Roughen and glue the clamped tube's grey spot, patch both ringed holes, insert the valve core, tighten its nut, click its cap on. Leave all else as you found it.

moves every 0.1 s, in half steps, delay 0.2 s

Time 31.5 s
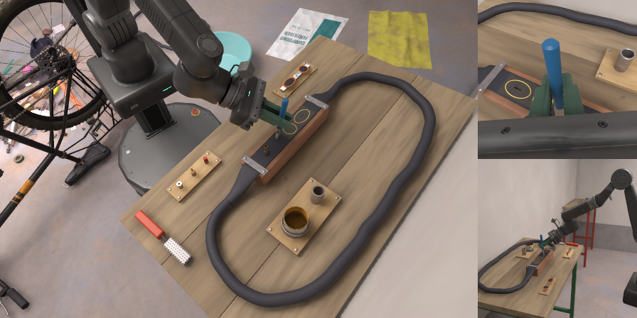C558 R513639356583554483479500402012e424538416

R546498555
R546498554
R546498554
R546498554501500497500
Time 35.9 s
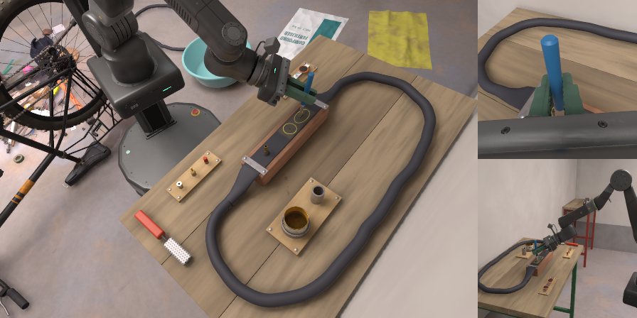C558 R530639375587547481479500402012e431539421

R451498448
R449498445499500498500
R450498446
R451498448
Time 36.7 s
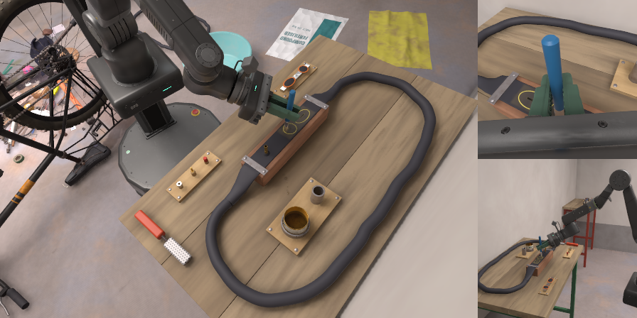C558 R517639360588545482480501402012e425539414

R486468494500500509500
R477458493503500516500
R465456488504500522500
R459462480505502524500
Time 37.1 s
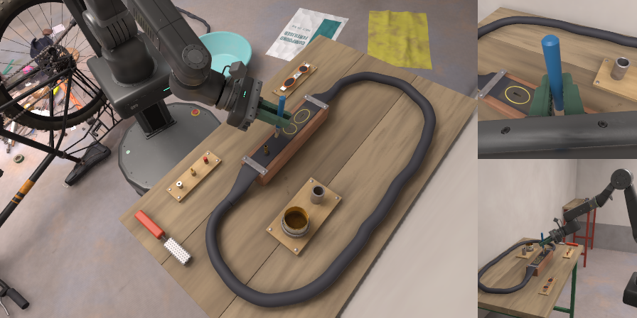C558 R512636355586547482480500402012e421537415

R456474477504502522500
R458484478502502519500
R474492488
hold
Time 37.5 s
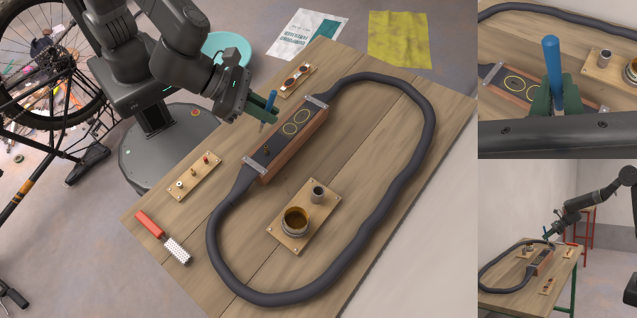C558 R503628351578561484480500402012e417533422

R498498501500500500500
hold
R502500504
R519506511498498487500
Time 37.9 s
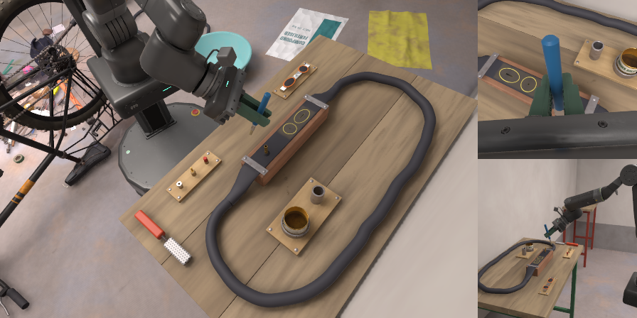C558 R500627349575564484479500402012e416533422

R535512518495498476500
R540518519494498469500
R538520519495498467500
R532524516494500469500
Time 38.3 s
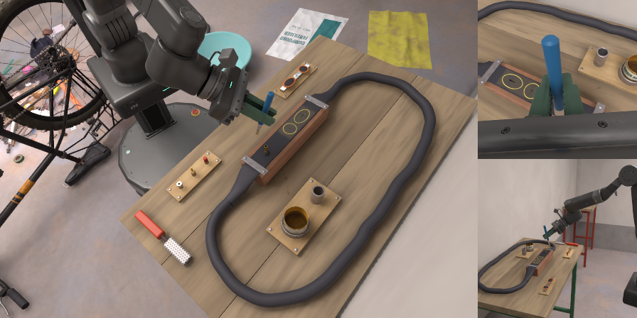C558 R504629351580558483480500402012e417534421

R523528511494500474500
R513526509497500484500
R506522508
R505516511
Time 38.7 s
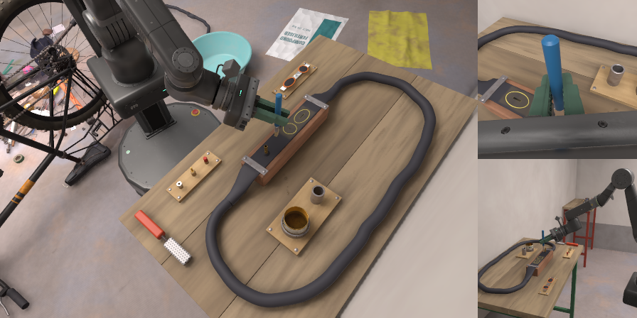C558 R512634354590539482480500402012e421538412

R510514515
R523508529
R537500544
R546498554499500498500
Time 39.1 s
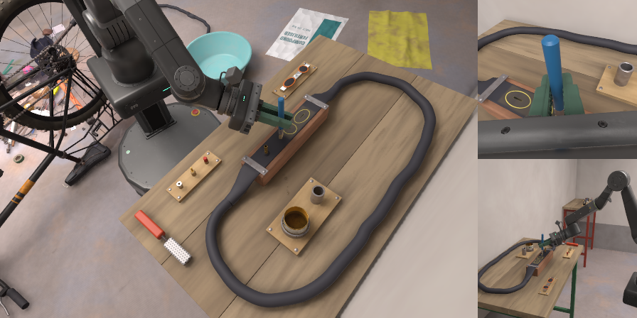C558 R514639356591536481480501402012e423541409

R546498554
R544498554501498497500
R544496554
R546498554499500498500
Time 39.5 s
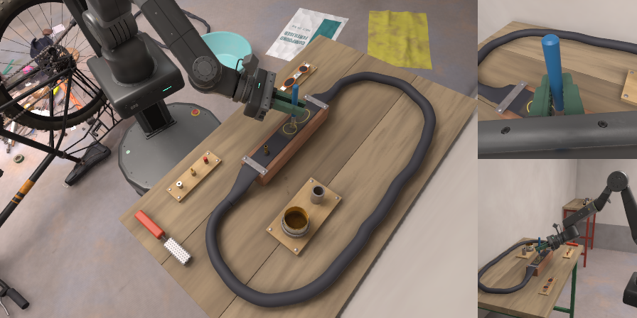C558 R523639366591536481480500402012e427541413

R538498546
R505498511
R470498470
R453498447501500497500
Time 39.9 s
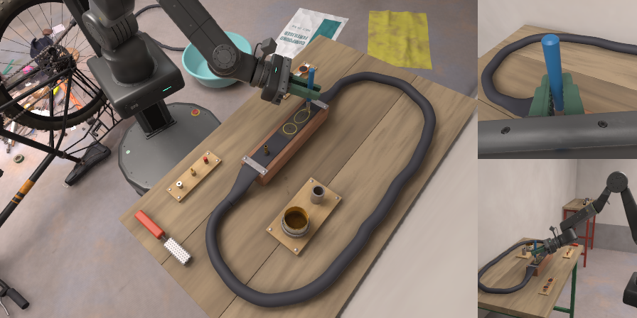C558 R532639377592535481480500402012e432541417

R450498446
R451498448499500498500
R451498448
R453500447
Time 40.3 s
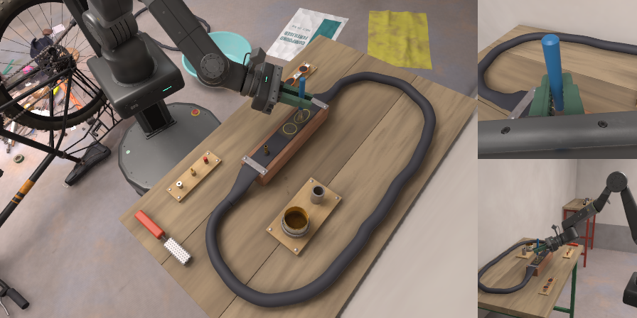C558 R525639368592534482480501402012e429541413

R459498455499500498500
R492498493
R526498532
R546500554
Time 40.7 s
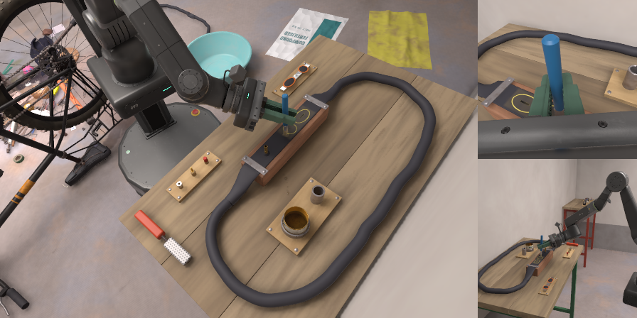C558 R515639358593533482480501402012e424542408

R546498555499500498500
R546498555
R545498556
R544498554501500497500
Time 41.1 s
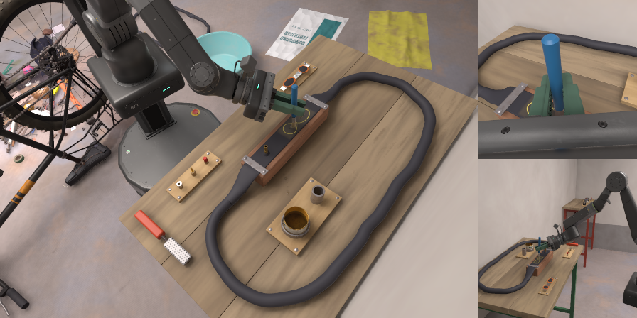C558 R523639366593532481480500402012e428541412

R538498546
R507498510
R472498469
R451498448499500498500
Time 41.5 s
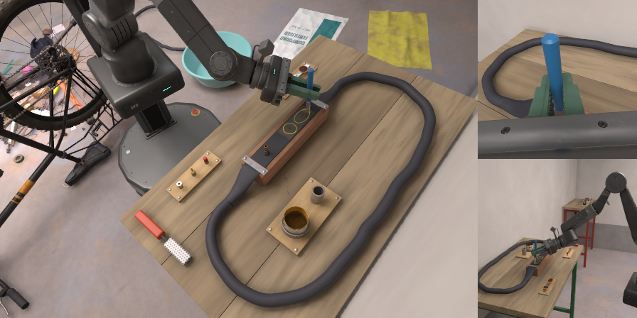C558 R532639377593531481480501402012e433542416

R450498446499500498500
R451498448
R453500447499500498500
R451500448
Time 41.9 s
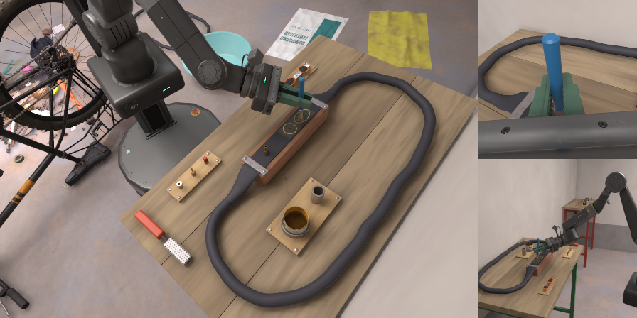C558 R525639369593530481480501402012e429542412

R454500451
R469500468
hold
hold
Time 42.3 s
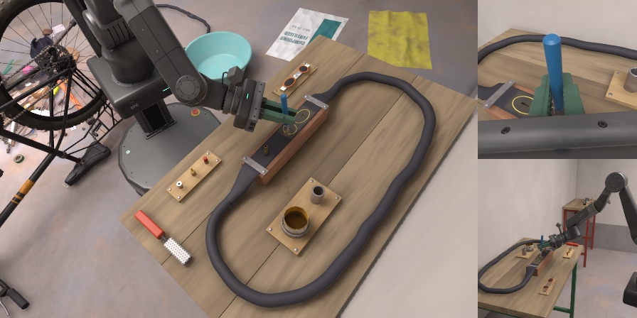C558 R515639358594530482480501402012e424542407

hold
R517500521501500502500
R533502542502498504500
R547502557
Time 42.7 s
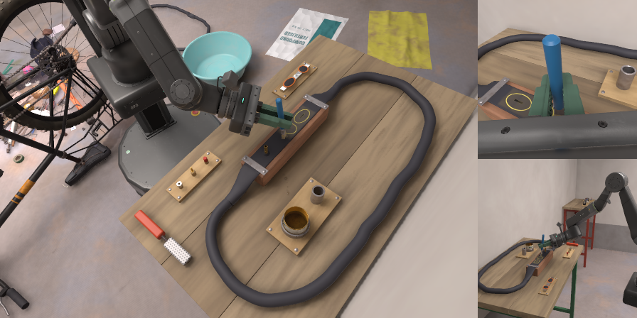C558 R513639356594529482480501402012e423543406

R548500559502500504500
R550500558502500504500
R550500558502500504500
R548500554
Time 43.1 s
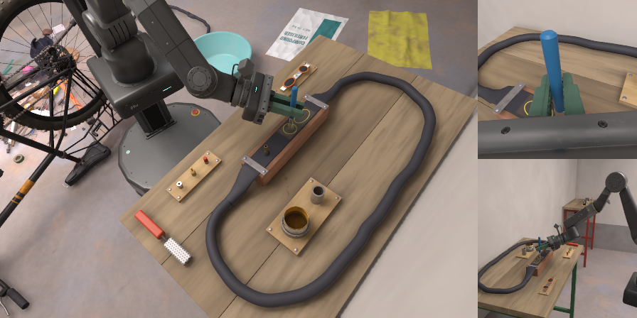C558 R522639365593532482481502402012e427542411

R541500549501500502500
R507500510
R471498472
R451498448
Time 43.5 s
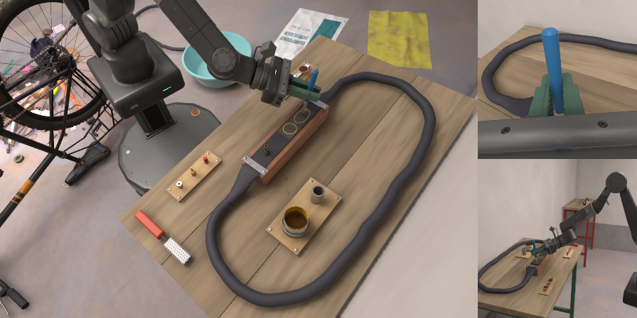C558 R532639376592535482481502402012e433542416

R449500445499500503500
R452500446
R452500446
R452500446
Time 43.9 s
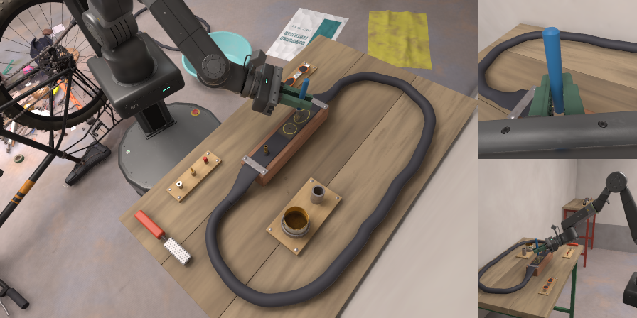C558 R525640368592535483481502402012e429541413

R458500454
R489500492
R526500532
R546498555
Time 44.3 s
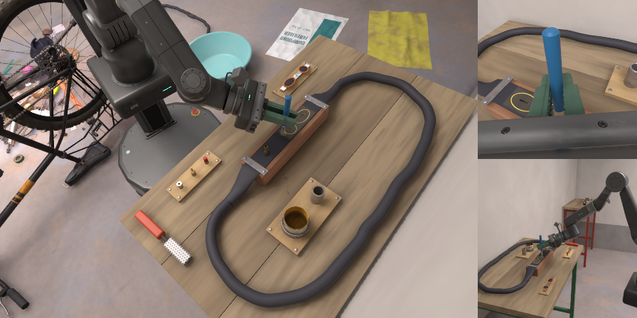C558 R515640357592536483481502402012e424542408

R547498557
R546498555500500500500
R546498555
R546498555
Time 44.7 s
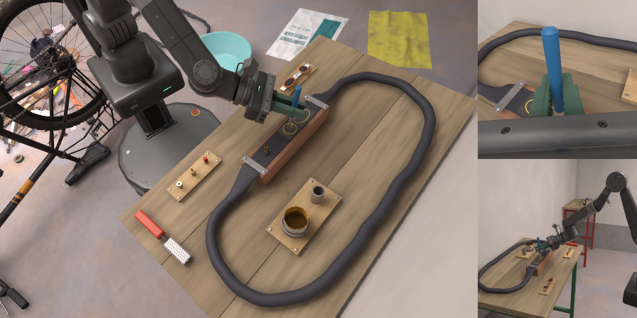C558 R523640366592536483481502402012e428541412

R540500545
R506500508
R470500470501500502500
R451500448
